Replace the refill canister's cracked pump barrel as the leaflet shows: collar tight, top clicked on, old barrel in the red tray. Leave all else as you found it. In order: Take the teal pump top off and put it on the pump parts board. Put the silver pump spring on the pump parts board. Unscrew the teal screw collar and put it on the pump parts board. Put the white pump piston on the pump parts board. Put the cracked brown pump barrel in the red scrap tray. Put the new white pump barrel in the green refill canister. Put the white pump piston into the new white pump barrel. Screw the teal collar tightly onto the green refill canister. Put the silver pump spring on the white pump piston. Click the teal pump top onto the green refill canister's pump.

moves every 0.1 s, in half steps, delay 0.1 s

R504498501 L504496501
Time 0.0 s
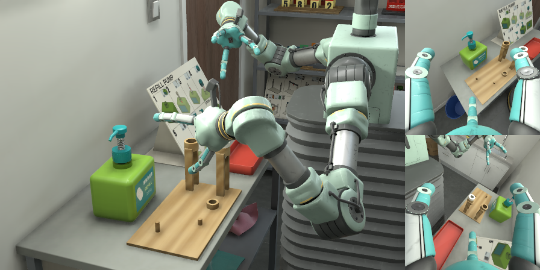C524 R518610657500537407402518507142t500418647i571541647m429541647e566634733 L490618522445542572566469568142t500582647i571459647m429459647e568646483

R504492501 L504490501
R504478501e498480500 L504478503e498480500
R504462503e498464500 L502462502e498464500
R502452502e500452498 L502452502e500452502
R504458503e500458498 L504456501e500458502
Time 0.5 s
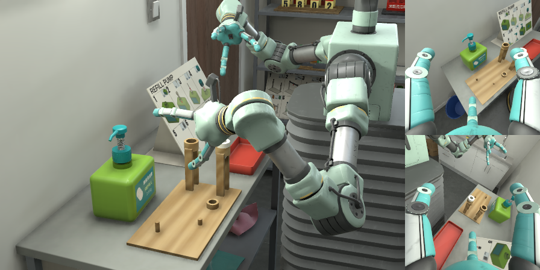C524 R518606657500537407402518507142t500418647i571541647m429541647e566632733 L490614522445542572566469568142t500582647i571459647m429459647e568644482

Re500476498 L504474501
R504490501
hold
hold
hold
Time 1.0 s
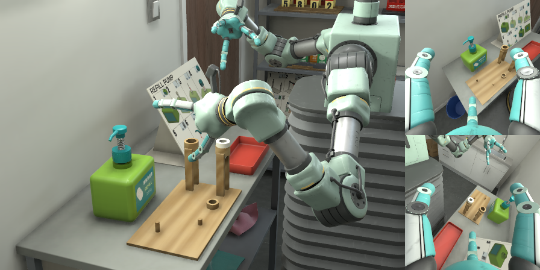C524 R518602657500537407402518507142t500418647i571541647m429541647e567627733 L490610522445542572566469568142t500582647i571459647m429459647e568639483

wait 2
B500505501
B501514502
B501525504
B502534506
B502543507
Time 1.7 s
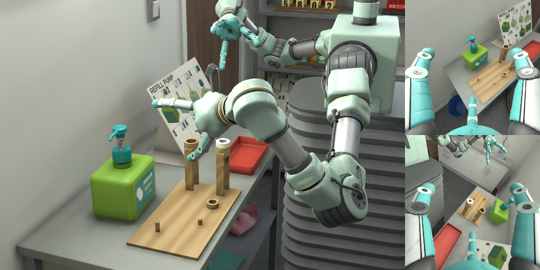C524 R517602654501536407402518506142t500418647i571541647m429541647e564627728 L490609518444542572565469569142t500582647i571459647m429459647e567639478

B503551508
B503558509
B503562510
B503564511
B503565511
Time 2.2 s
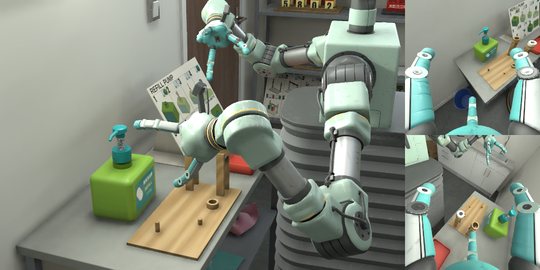C524 R507602625504537407402518503142t500418647i571541647m429541647e552627702 L483610488442542570563469571142t500582647i571459647m429459647e563639452

B503564511
B503562510
B503557509
B502551508
B502544507
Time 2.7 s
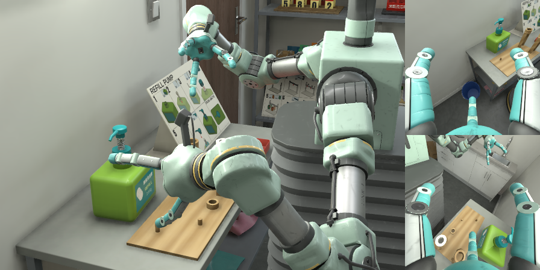C524 R496602590507537407402518500142t500418647i571541647m429541647e539627669 L478610452440542568561468573142t500582647i571459647m429459647e558639420

B502536506
B502526504
B501515502
hold
hold
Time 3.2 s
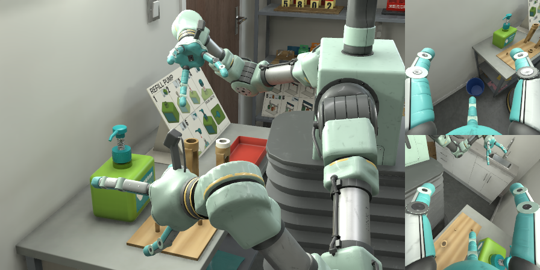C524 R491602572509537408402518498142t500418647i571541647m429541647e532627652 L475610434439541567559468574142t500582647i571459647m429459647e556639403

hold
hold
hold
hold
hold
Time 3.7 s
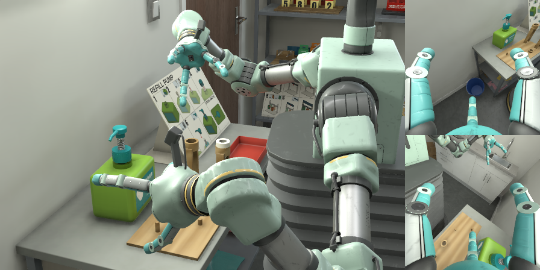C524 R491602573509537407402518498142t500418647i571541647m429541647e532627652 L475610435438542567559469574142t500582647i571459647m429459647e556639403

hold
hold
hold
hold
hold
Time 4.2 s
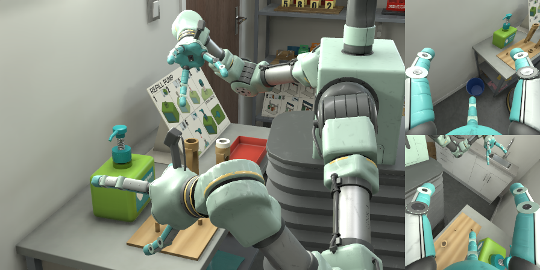C524 R491602573509537407402518498142t500418647i571541647m429541647e532627652 L475610435439542567559469574142t500582647i571459647m429459647e556639403

hold
E487500
E461501
E426502
E393503
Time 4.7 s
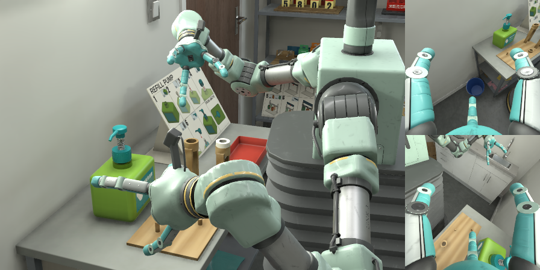C524 R491602573509537407402518498142t500418647i571541647m429541647e532627652 L475610435439542567559469574142t500582647i571459647m429459647e556639403

E370503
E362503
E371503
E395502
E431501
